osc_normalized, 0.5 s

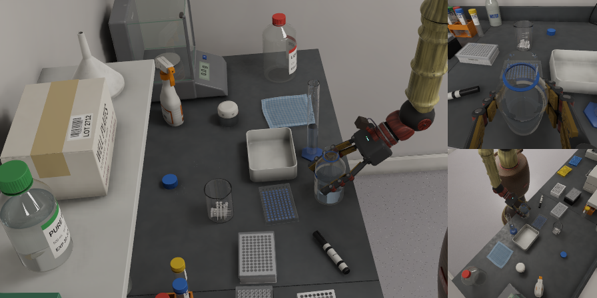R 442 -270 73, 82 13 -56, 16 -99 1, 70. Camera 629 787 1132, 4 -75 -66, -100 2 -8

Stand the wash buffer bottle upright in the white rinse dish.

[-0.002, -0.006, 0.285, 0.004, 0.003, 0.000, 0.07]
